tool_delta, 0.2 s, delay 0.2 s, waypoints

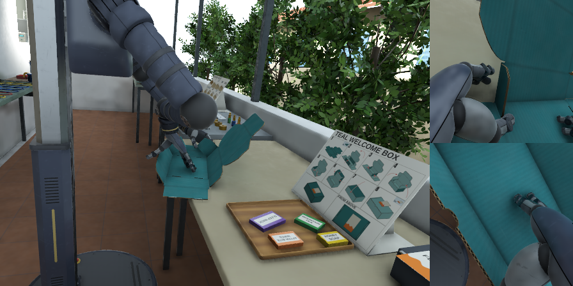R -140 405 1015, -36 92 -19, 81 40 43, 96, tips 17 -31 114, 27 143 98, 7 161 92, -18 146 97, -40 123 85. L -31 389 1237, -2 42 -91, -100 -3 1, 69, tips 17 -35 123, 19 -122 116, 1 -117 125, -14 -123 115, -32 -112 97. Base. Camera 1234, 3 28 96, 99 -11 0

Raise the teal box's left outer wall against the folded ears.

R498497508506500499500t500500500i500502497m502491512r501499501l500500500 L508520507473495509501i498500499m500499500r500500500l500500500 B500500500
